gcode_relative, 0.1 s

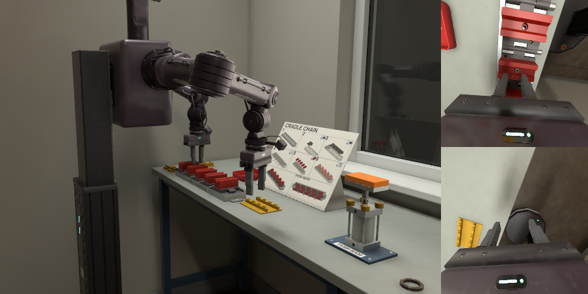R 283 -370 130, 0 0 -100, -90 -43 0, 59. L 387 244 92, 0 0 -100, -100 -5 0, 26. Base. Camera -405 -1378 471, 48 86 -17, 87 -49 0

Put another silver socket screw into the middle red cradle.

T2 G91 G1 X7.0 Y12.9 Z1.0 A0.0 B0.0 C4.8 S26.3
